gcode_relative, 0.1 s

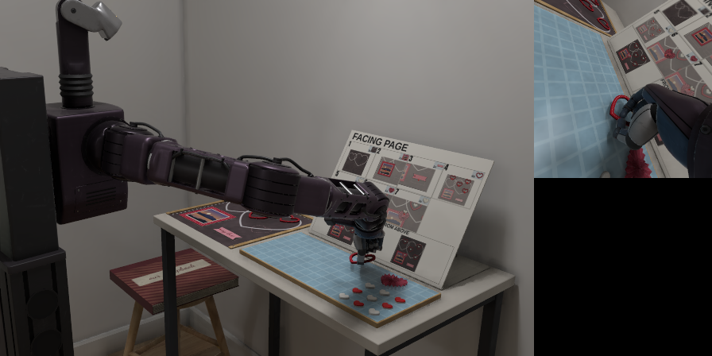R 491 -414 33, 0 -1 -100, 83 56 0, 0, tips 15 31 90, 16 45 91, 5 37 55, -8 35 48, -18 34 44. Base. Camera -481 -1122 564, 67 69 -27, 72 -69 1

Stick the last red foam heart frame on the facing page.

G91 G1 X0.8 Y14.8 Z0.6 A0.0 B0.0 C0.2 S0.2
